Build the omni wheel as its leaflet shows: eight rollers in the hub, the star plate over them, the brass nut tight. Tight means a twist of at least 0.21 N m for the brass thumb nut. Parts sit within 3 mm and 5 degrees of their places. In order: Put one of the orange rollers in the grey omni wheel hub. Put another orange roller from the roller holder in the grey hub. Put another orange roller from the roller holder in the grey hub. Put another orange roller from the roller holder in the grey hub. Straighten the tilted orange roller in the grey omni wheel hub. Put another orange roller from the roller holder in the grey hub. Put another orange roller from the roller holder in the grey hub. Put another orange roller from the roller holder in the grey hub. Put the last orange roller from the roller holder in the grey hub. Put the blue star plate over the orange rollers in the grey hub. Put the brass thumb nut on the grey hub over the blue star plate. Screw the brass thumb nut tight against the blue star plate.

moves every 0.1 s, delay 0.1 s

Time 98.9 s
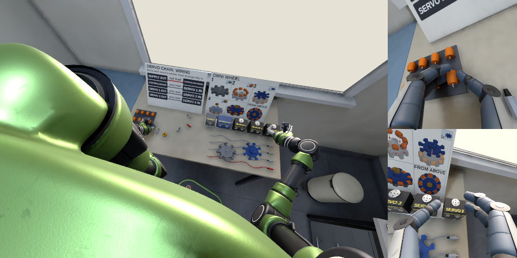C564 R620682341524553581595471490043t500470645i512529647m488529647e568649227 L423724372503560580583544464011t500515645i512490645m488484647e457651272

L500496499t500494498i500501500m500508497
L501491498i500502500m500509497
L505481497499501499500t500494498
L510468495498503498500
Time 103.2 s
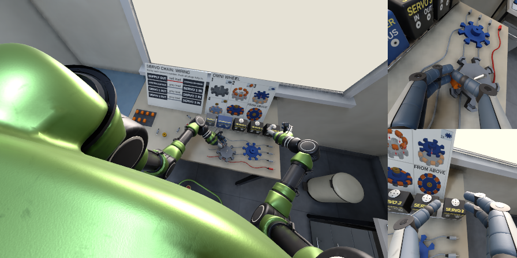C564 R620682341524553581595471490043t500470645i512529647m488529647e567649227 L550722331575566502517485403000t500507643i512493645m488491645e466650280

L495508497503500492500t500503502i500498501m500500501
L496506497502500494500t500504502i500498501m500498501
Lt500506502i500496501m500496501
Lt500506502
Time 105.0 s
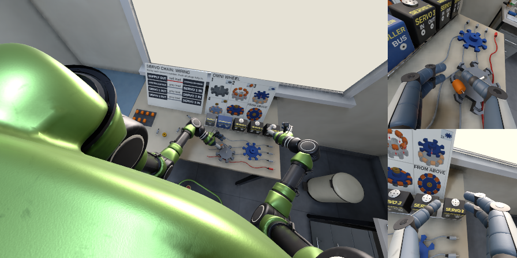C564 R620682340524553581595471490043t500470645i512529647m488529647e567649227 L547717332581559507518487402029t500526646i512480647m488480647e463651275

L434485518505486507500t500498500
L425494520505484508500
L422498522505484508500
L421499522506484508500
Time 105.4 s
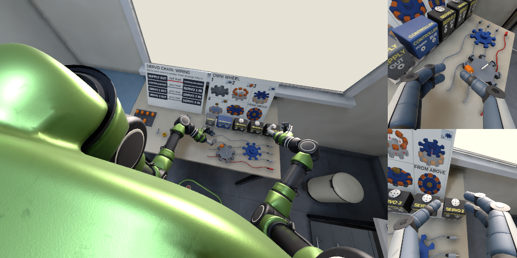C564 R620682341524553581595471490043t500470645i512529647m488529647e568649227 L525710339573564523534495406026t500523646i512479647m488479647e458651261

L422500522506484509500
L421500521506484509500
L421500521506484509500
L421500521505484509500
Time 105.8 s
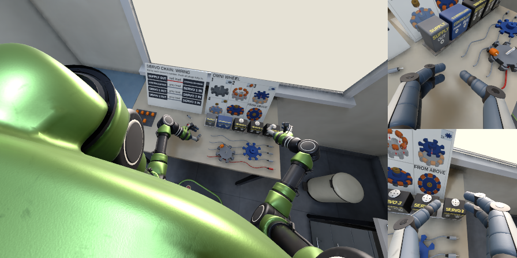C564 R620682341524553581595471490043t500470645i512529647m488529647e568649227 L503710345563568537548503412026t500523646i512479647m488479647e460650256

L421500522505484509500
L421500522505484509500
L421500523506484509500
L421500523506484509500
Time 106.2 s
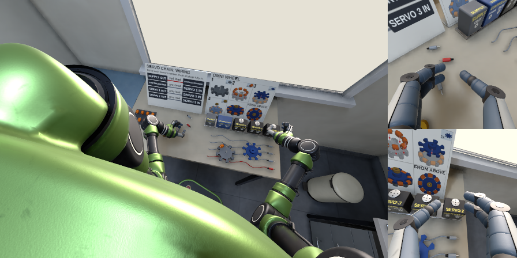C564 R620682341524553581595471490043t500470645i512529647m488529647e568649227 L478710352549571551562513422026t500523646i512479647m488479647e464650257

L421500523506484509500
L421500522505484509500
L420500522505484509500
L420501523505483509500
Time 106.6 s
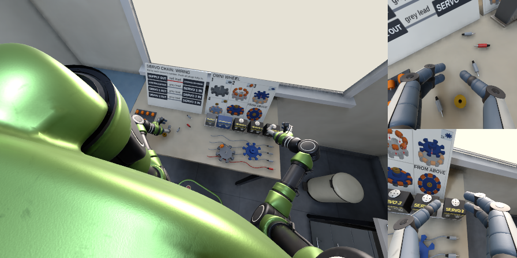C564 R620682341524553581595471490043t500470645i512529647m488529647e568649227 L453710360533571562573523435026t500523646i512479647m488479647e463651263

L422504522506483509500
L427509521506484509500
L434513519505485509500
L448515515504487508500
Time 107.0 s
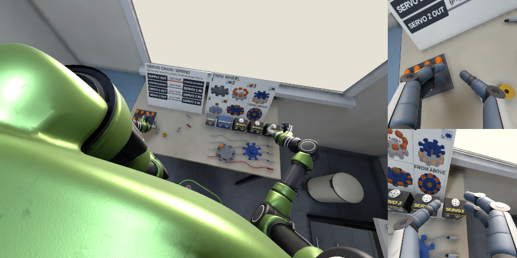C564 R620682341524553581595471490043t500470645i512529647m488529647e568649227 L428712367515569571580533451026t500522646i512479647m488479647e459651271

L462514510503490506500
L478509505
L489504502
hold
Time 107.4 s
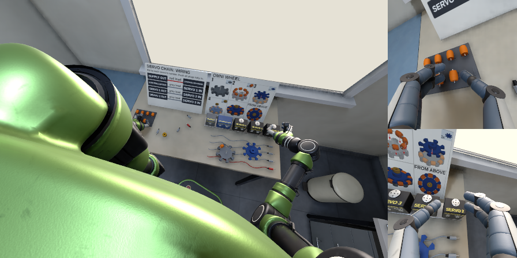C564 R620682341524553581595471490043t500470645i512529647m488529647e568649227 L414716372502567574583541462026t500523646i512479647m488479647e454651275

hold
hold
L502504501500500502500
L503509504501500504500
L503516506501500506500
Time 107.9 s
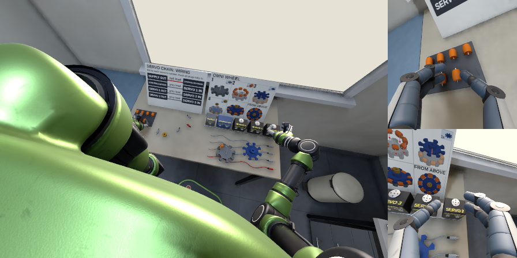C564 R620682341524553581595471490043t500470645i512529647m488529647e568649227 L412717372500567575583542462026t500523646i512479647m488479647e454651276

L502520507501500506500
L502518505
L501513503
hold
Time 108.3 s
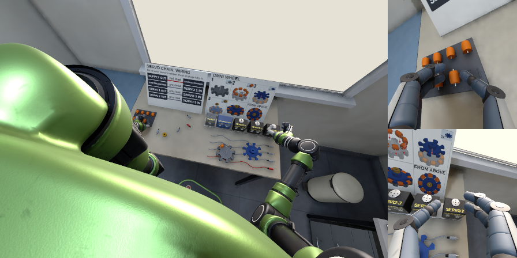C564 R620682341524553581595471490043t500470645i512529647m488529647e568649227 L413722374496566575580547463026t500523646i512479647m488479647e454651276

hold
hold
hold
Lt500497501i500504500m500504500
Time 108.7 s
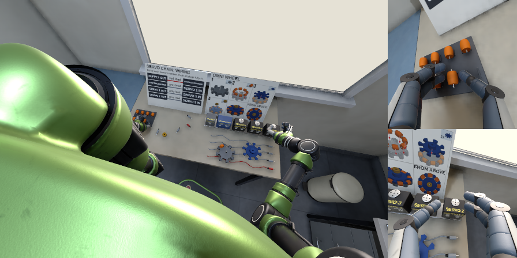C564 R620682341524553581595471490043t500470645i512529647m488529647e568649228 L413724375496566575580547463024t500520645i512479647m488479647e453651277

Lt500496501i500505500m500505500
Li500505500m500505500
Lt500496500i500505500m500505500
Lt500499500i500505500m500502500
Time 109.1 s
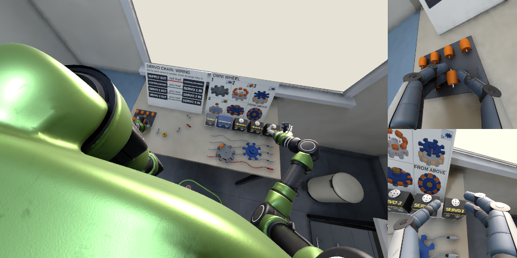C564 R620682341524553581595471490043t500470645i512529647m488529647e568649227 L413724375496566575580547463016t500516646i512484647m488483647e453651277

Lt500497499i500502499m500503499
Lt500494497i500503498m500505497
Lt500496498i500500499m500504498
Lt500496499i500501500m500505499
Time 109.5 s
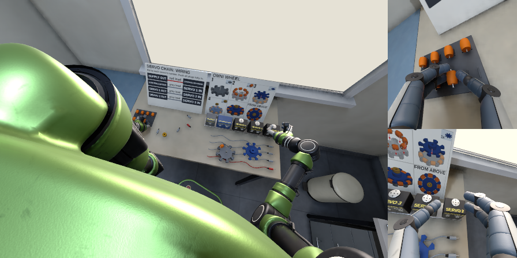C564 R620682341524553581595471490043t500470645i512529647m488529647e568649227 L413724375496566575580547463012t500514645i512488645m488483646e453651277

L500499499
hold
hold
hold
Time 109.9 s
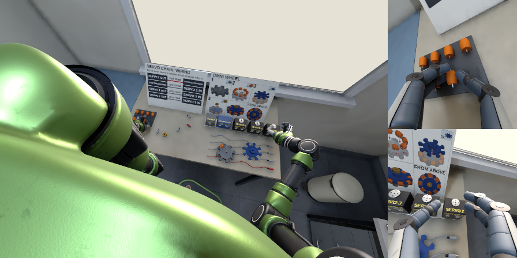C564 R620682341524553581595471490043t500470645i512529647m488529647e568649227 L413724375496566575580547463011t500514645i512488646m488483647e453651277

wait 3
L500499499
L501494499500501500500
L503487498500502500500
L507474496499504500500m500506498
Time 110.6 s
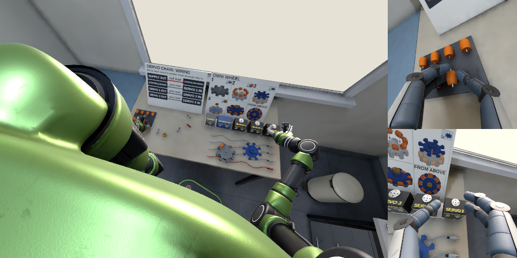C564 R620682341524553581595471490043t500470645i512529647m488529647e568649227 L414723375496566575580547462011t500514645i512488646m488483647e454651277

L515463494498507499500
L534461488496512499500
L553467482494517498500t500496499i500501500m500507498
L569480477493520498500t500495498
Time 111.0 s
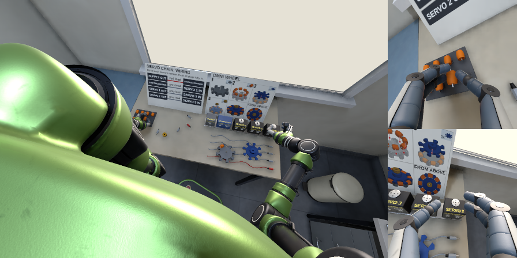C564 R620682341524553581595471490043t500470645i512529647m488529647e568649227 L420713373503568573576546454011t500514645i512488646m488483647e456651274

L576489475492522497500t500494498i500502499m500508497
L580496473492522497500t500493498i500502499m500509497
L580498473492523497500t500493497i500503498m500510496
L581500473492523497500t500492497i500503499m500511496
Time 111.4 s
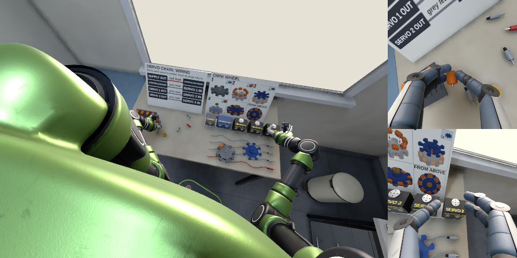C564 R620682341524553581595471490043t500470645i512529647m488529647e568649227 L444709365521574564565539434009t500513645i512490645m488483647e461651267

L581499473492523497500
L581500473492523497500
L581500473492523496500
L581500474493523496500
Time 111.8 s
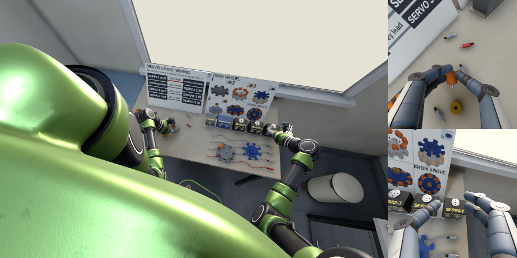C564 R620682341524553581595471490043t500470645i512529647m488529647e568649227 L471709356537578550547531417008t500513645i512492644m488483647e462651260

L582499474492523496500
L582499474492523497500
L582499474492523497500
L582500474492523496500
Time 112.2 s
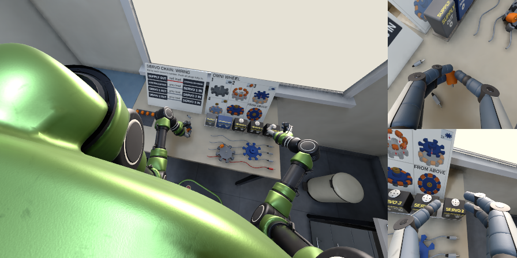C564 R620682341524553581595471490043t500470645i512529647m488529647e568649227 L497709348549581532526522406007t500513645i512492644m488483647e460651260

L582500474492523496500
L583499474492523496500
L583499474492522497500
L583499474492522497500
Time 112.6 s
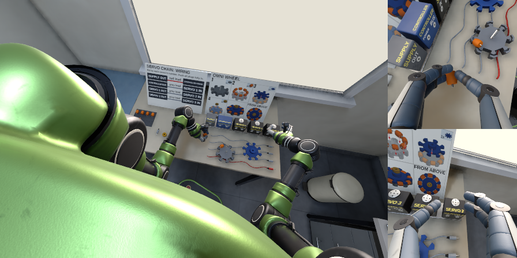C564 R620682341524553581595471490043t500470645i512529647m488529647e568649227 L523710339557581512502513401007t500513645i512492644m488483647e460651269

L582501475491523497500
L573507478490525496500t500494498
L562515482490527496500
L542520488490526496500
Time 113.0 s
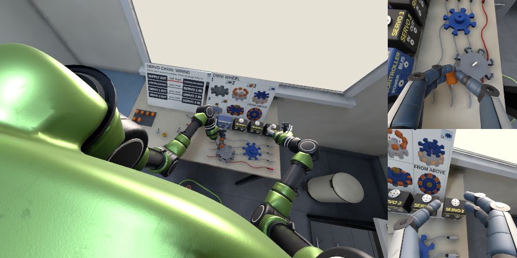C564 R620682341524553581595471490043t500470645i512529647m488529647e567649227 L550712331559579486473503404008t500513645i512492644m488483647e473649287

L525522493492522497500
L511517497494516498500
L504511498496510498500
L501505498498506499500
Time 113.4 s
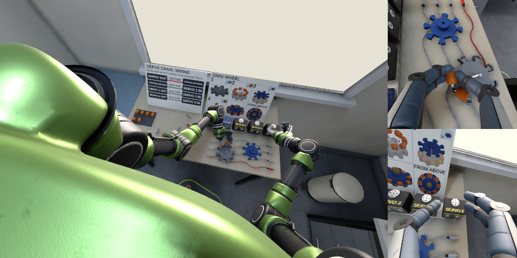C564 R620682340524553581595471490043t500470645i512529647m488529647e567649227 L556718328557576468455497411008t500513645i512492644m488483647e482644298

Lt500495499i500499501
Lt500498499i500497501m500508497
Lt500498500i500496502m500507498
Li500497501
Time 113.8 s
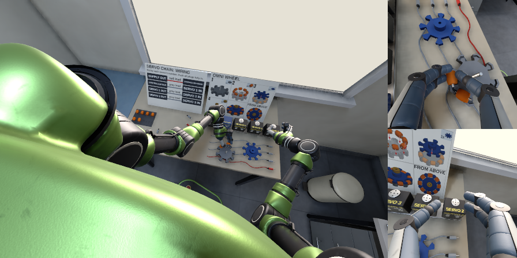C564 R620682340524553581595471490043t500470645i512529647m488529647e567649227 L557719328556575465452496413009t500514645i512491645m488483647e485642301

L499499500t500497499
Lm500506498
Li500499500
Lm500505498
